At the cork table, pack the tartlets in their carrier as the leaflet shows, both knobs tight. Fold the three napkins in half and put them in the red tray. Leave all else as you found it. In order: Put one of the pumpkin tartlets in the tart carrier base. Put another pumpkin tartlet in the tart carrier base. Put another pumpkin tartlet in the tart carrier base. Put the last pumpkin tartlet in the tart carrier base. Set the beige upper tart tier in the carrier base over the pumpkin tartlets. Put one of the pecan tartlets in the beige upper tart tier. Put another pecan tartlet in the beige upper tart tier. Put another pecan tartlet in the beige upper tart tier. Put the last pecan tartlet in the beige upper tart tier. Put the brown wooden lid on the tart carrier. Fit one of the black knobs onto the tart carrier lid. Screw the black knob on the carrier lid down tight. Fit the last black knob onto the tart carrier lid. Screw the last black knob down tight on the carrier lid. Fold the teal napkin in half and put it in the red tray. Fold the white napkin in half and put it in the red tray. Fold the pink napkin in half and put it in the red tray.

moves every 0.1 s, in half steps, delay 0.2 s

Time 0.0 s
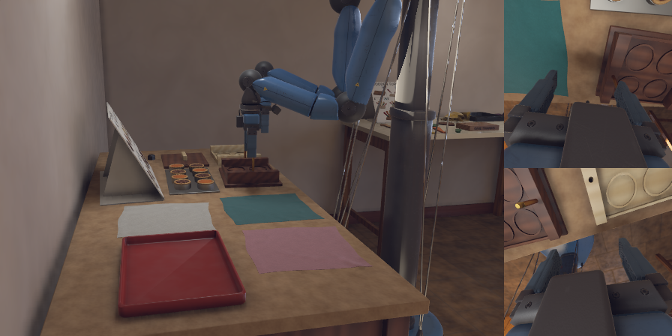C514 R516578724500600500490500600094e592543716 L503582633500600500490500600094e579541614

hold
L507488484
L520472459
L527464442
L525468445
L514482465
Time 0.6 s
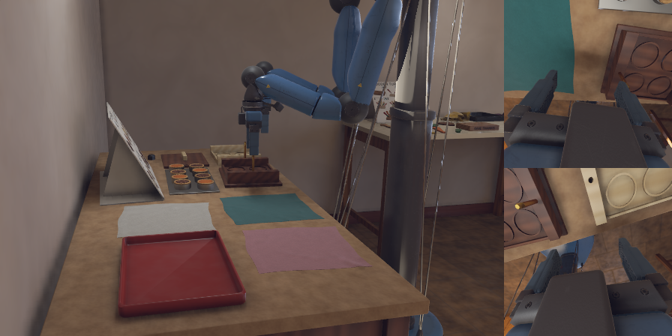C514 R516578724500600500490500600094e592543716 L506578628500600500490500600094e581541613

hold
hold
hold
hold
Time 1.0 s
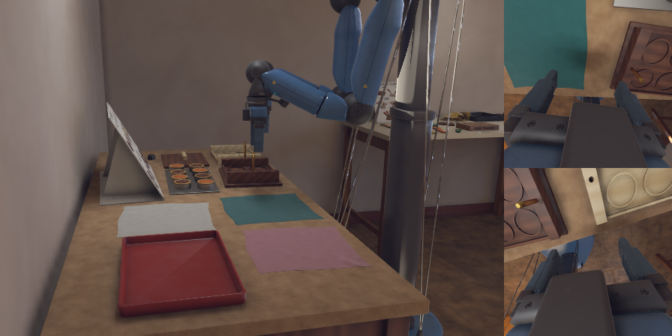C514 R516578724500600500490500600094e592543716 L509575621500600500490500600094e584542611

hold
B504495501
B512488502
L498500502 B520480504
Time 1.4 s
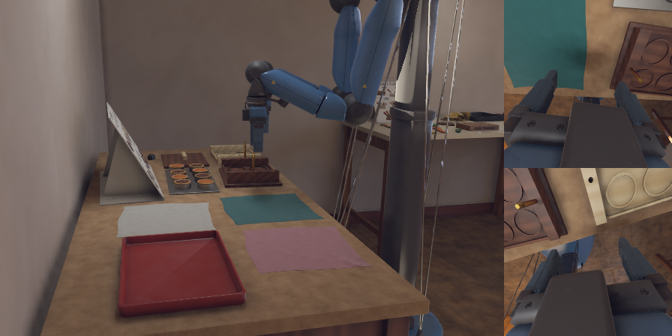C514 R516578724500600500490500600094e592543716 L508575622500600500490500600094e583542611

B526473505
B530468506
B534465507
B535464507
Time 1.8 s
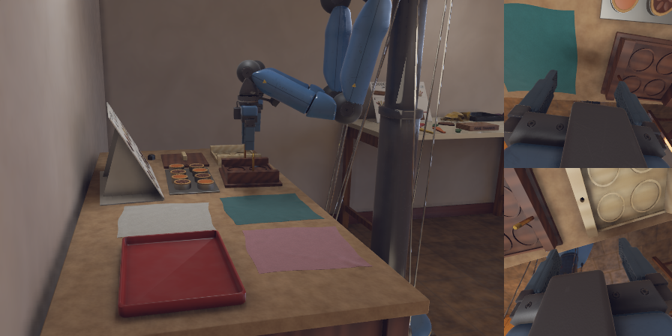C514 R505578731500600501489499599094e583543722 L499575628500600500489500599094e576542618

B534464507
B531467507
B528471506
B523477505
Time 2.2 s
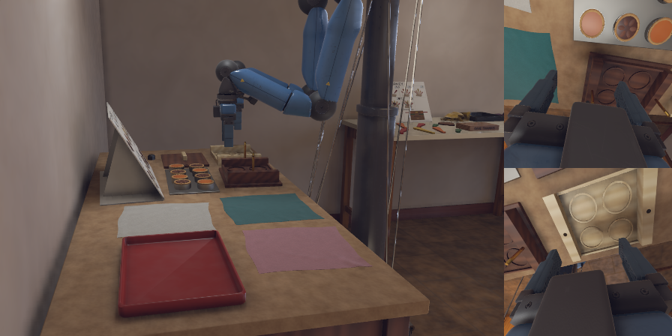C514 R486578743500600500487500599094e565543736 L483575641500600500487500599094e560542631

B516483503
B509491502
hold
hold
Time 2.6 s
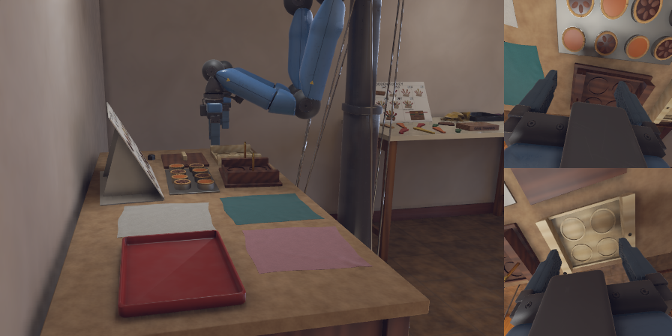C514 R475578751501600500485500599094e552543745 L472575648500600500485500599094e549542640

hold
hold
hold
hold
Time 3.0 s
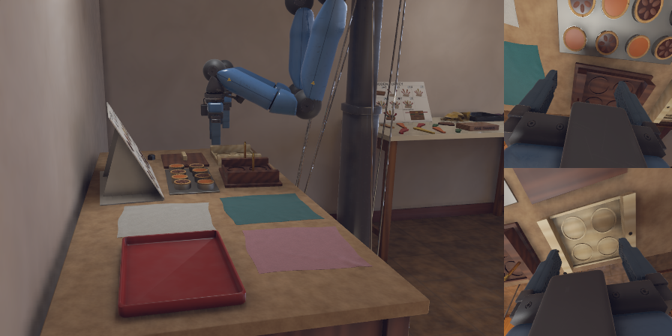C514 R476577749500600500485500599094e551543745 L474575647500600500485500599094e549542640

L496504498500506500476 B500500500
L498508492500512500500
L498512488500516500500
L494516486500520500500
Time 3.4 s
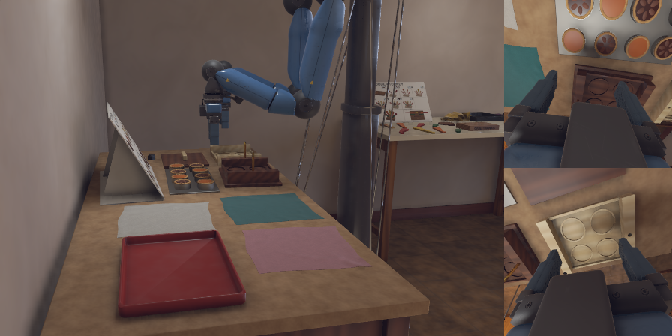C514 R475578750500600500485500599094e551543745 L473576647500600500488500599094e549542640

L488520484500526500500
L484524484500532500500
L486526484500534500500
L488526482500534500500
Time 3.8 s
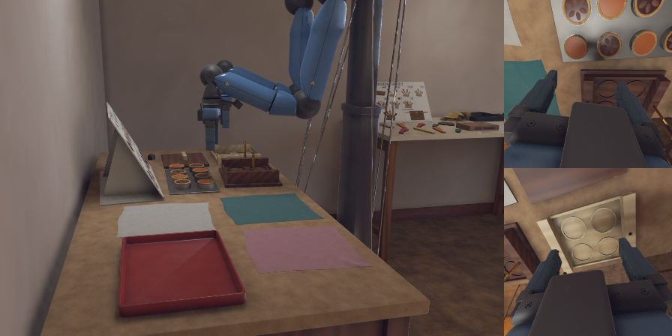C514 R476578750500600500485500599094e552543745 L472579644500600500503500600094e548542640

L490526482500534500500
L490528482498532502500
L492530484498532502500
L492530488500534500500
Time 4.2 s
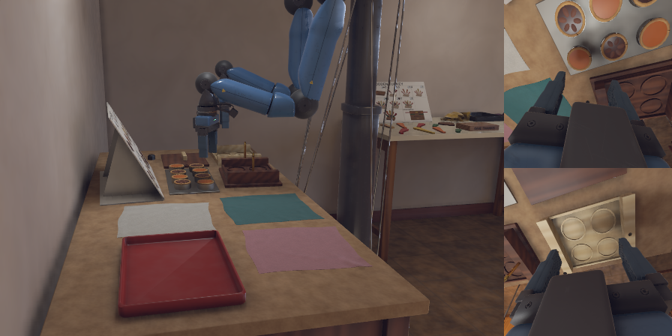C514 R475578750500600500485500599094e552543745 L468586640501600500532500595070e546541639

L492530490500534500500
L494532492500530500500
L496534494500518500500
L498532494
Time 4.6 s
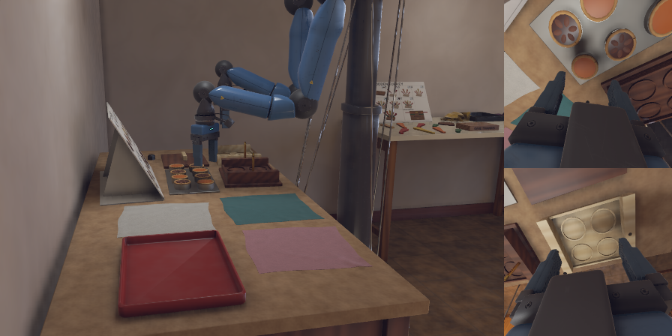C514 R475578750500600500485500599094e552543745 L466593637500600500555500584070e546541638

L500528496
L500524500
L500518502
L500512500
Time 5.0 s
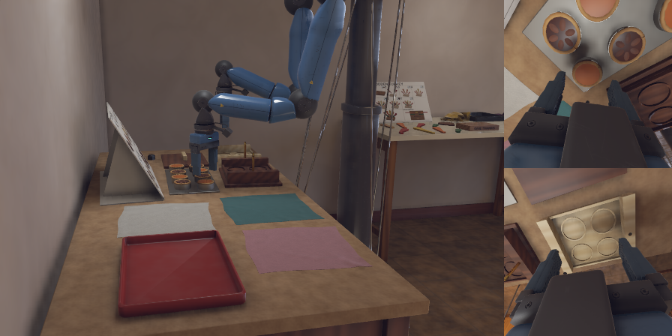C514 R475578750500600500485500599094e552543745 L466600636500600500559500581070e546541638

L500506500500502500500
hold
hold
hold
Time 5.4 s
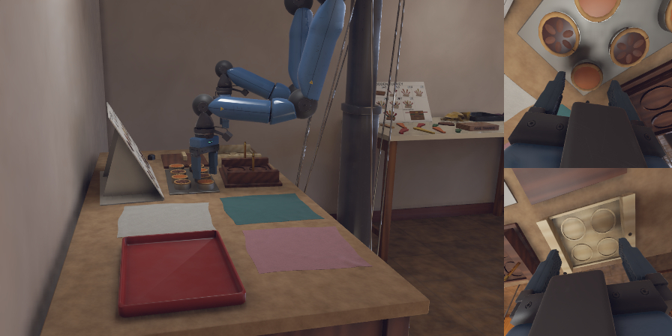C514 R475578750500600500485500599094e552543745 L466602636500600500559500580070e546541638

L502508498
L502518498
L504524498500498502500
L502524498
L502524498
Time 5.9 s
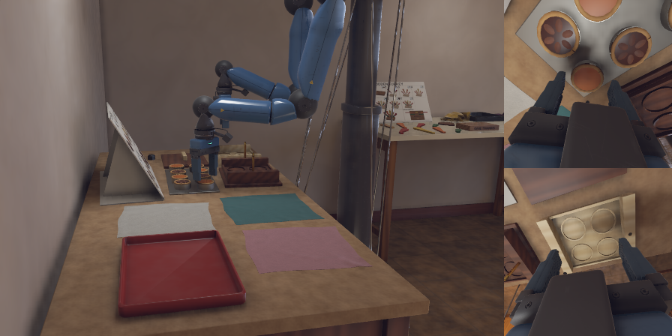C514 R475578750500600500485500599094e552543745 L466604636500600500559500580070e546541638

L500520500
L500510500
hold
hold
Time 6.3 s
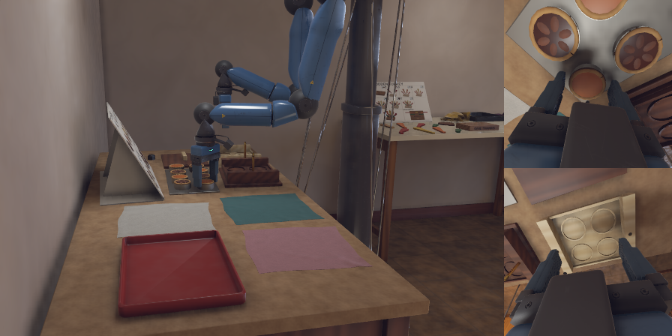C514 R475578750500600500485500599094e552543745 L466609636500600500559500581070e546541638

L502500500500500500497
L502500500500500500496
L500500500
hold
L500500500500500500497
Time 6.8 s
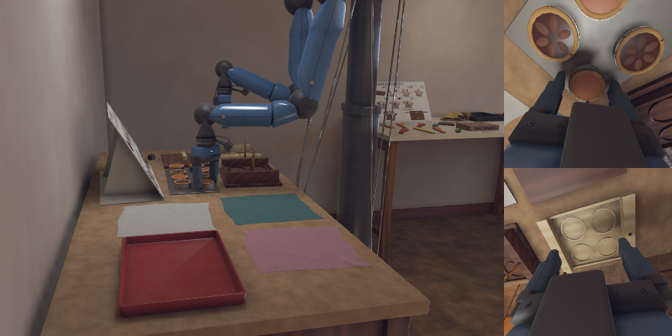C514 R475578750500600500485500599094e552543745 L467610636499600500559500581070e546541638

hold
L500498500500500500497
hold
L500500500500500500497
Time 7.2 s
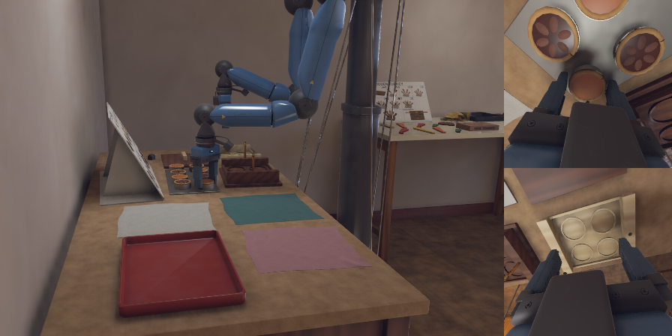C514 R475578750500600500485500599094e552543745 L466610636499600500559501581063e546541638

hold
L500500500500500500497
hold
hold
hold
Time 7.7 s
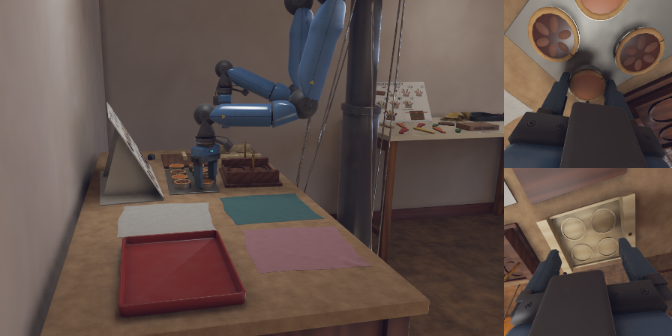C514 R475578750500600500485500599094e552543745 L466610636499600500559501581056e546541638

L500488500
L500476500
L500464500
L502454502500500500497
L506444508500500500496
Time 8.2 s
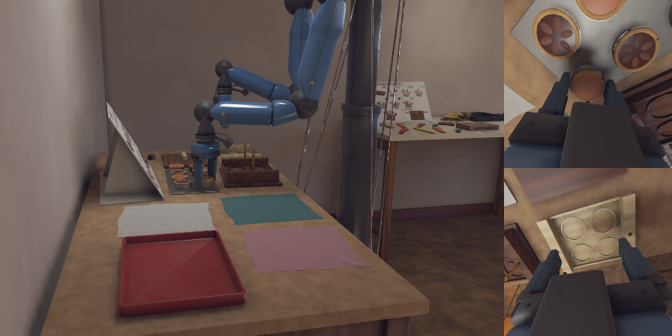C514 R475578750500600500485500599094e552543745 L466606636499600500559501581055e546541638

L512440516500500500509
L526450532
L538464550500500498509
L546478560500502498509
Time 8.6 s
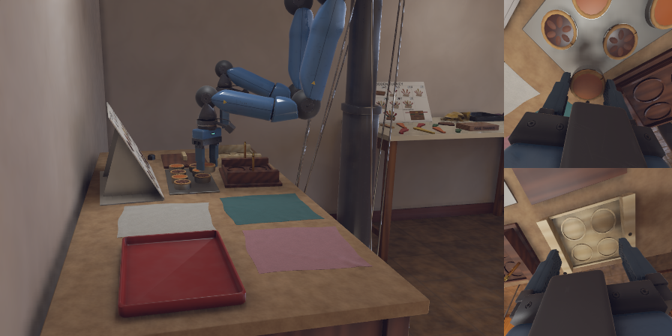C514 R475578750500600500485500599094e552543745 L468594638499600500559501581054e548542639

L548486562
L548490562502500500497
L548490562
L542492548500500498497
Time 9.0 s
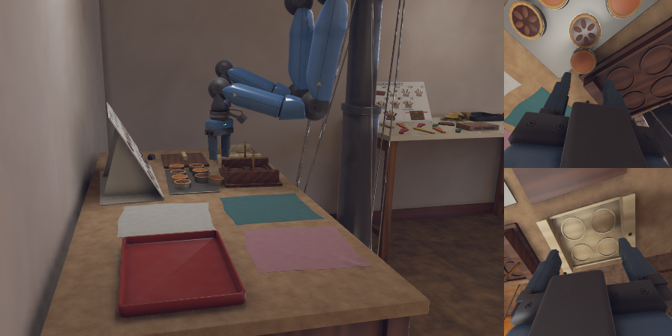C514 R475578750500600500485500599094e551543745 L478589651499600499559501581050e556543640

L522498522
L504500504502500500497
hold
L498500500500500500497
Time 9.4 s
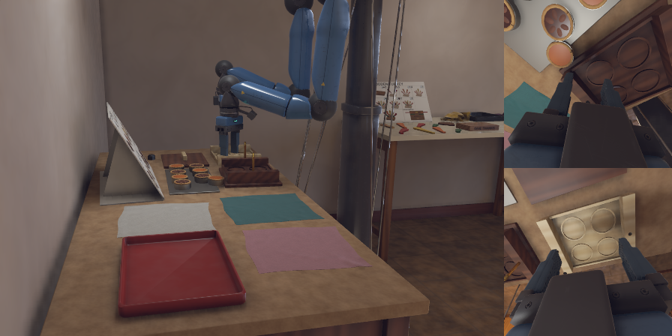C514 R476578750500600500485500599094e552543745 L485588659500600499559501581044e561543640

L500500500
L500500500500500500497
hold
L500498500500500500497
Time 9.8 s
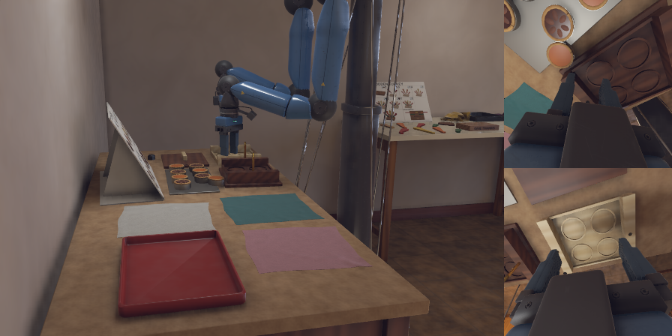C514 R475578750500600500485500599094e552543745 L485588659500600500559500581038e561543640

hold
L500500500500500500497
hold
L500500500500500500497
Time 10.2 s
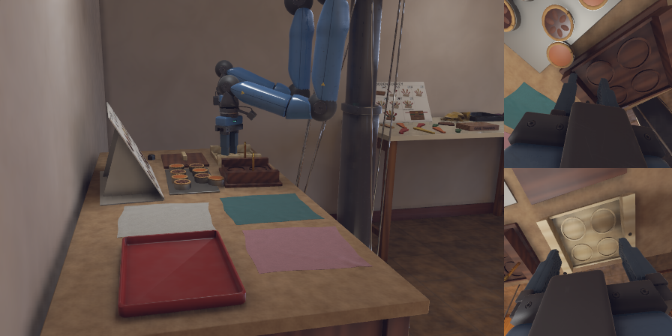C514 R475578750500600500485500599094e552543745 L485588659500600500559500581032e561543640

hold
L500500500500500500497
hold
L500500500500500500497
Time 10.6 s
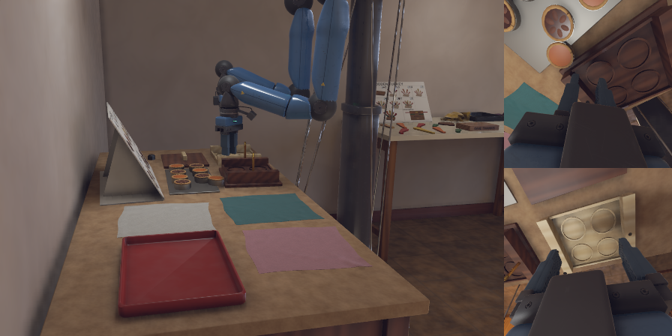C514 R475578750500600500485500599094e552543745 L485588659500600500559500581026e561543640

hold
L500498500500500500497
hold
L502500500500500500497
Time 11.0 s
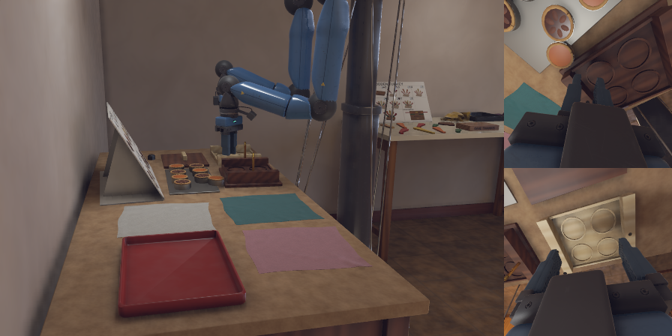C514 R475578750500600500485500599094e552543745 L485588659500600500559500581020e561543640

hold
L500500500500500500497
hold
L500498500500500500497
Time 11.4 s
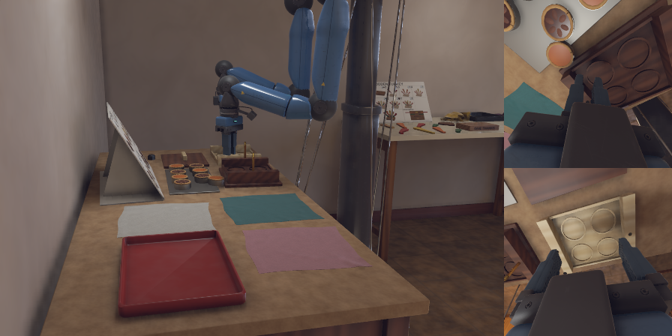C514 R475578750500600500485500599094e552543745 L485588659500600500559500581014e561543640

hold
L500500500500500500497
hold
L500500500500500500497
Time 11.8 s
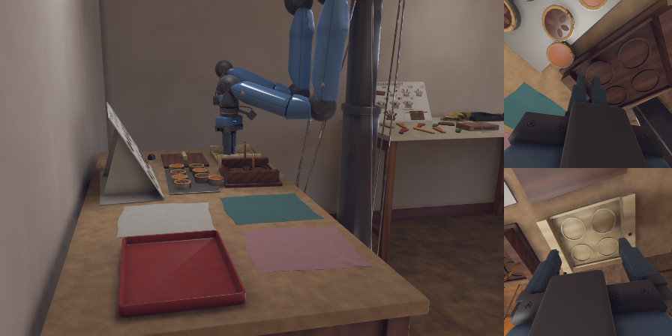C514 R475578750500600500485500599094e552543745 L485588659500600500559500581006e561543640

hold
L498500498500498500540
L494500494500492500540
L490502488500484500540
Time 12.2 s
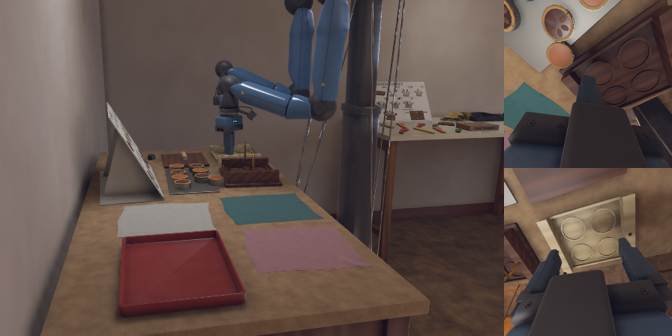C514 R475578750500600500485500599094e552543745 L485588659500600500559500581000e561543640

L484504482500476500540
L478506478500472500540
L476508476500468500540
L478512474500466500540
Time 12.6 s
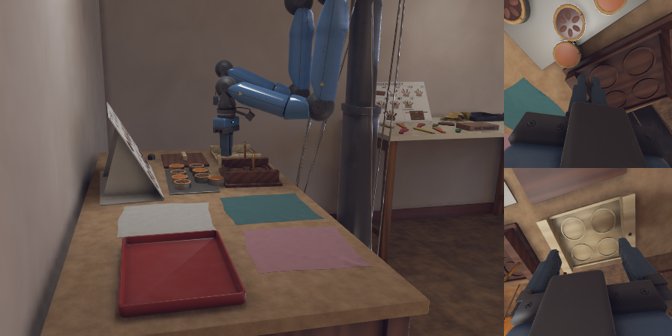C514 R475578750500600500485500599094e552543745 L482589656500600500547500588017e560543640

L478516476500466500531
L480520478500466500500
L484526482500466500500
L488530488500470500500
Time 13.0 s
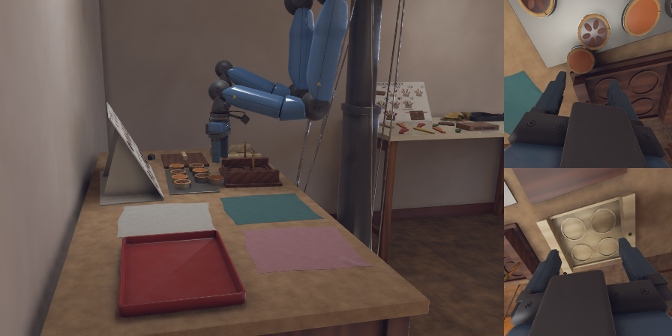C514 R475578750500600500485500599094e552543745 L477592651500600500523500597070e556543640

L492530492500482502500
L496528496500492502500
L498522498
L498514500
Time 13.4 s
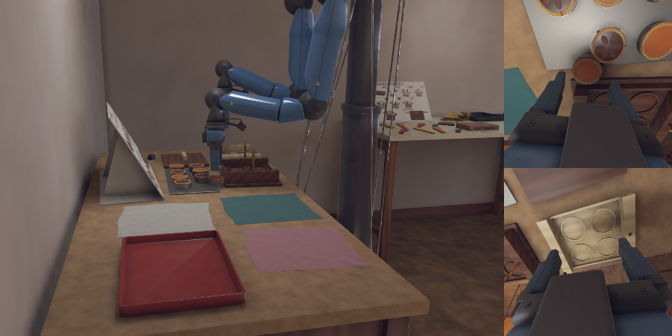C514 R475578750500600500485500599094e552543745 L475599648500600500505500600070e554543640

L500506500
hold
hold
L500506500
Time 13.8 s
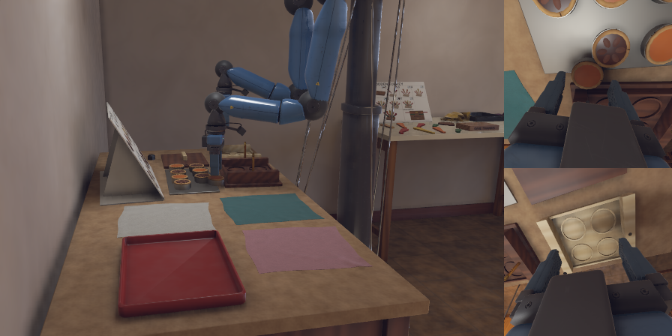C514 R475578750500600500485500599094e552543745 L474602648500600500504500600070e554543640

L500514498
L498520498
L498522500500498500500
L500524500
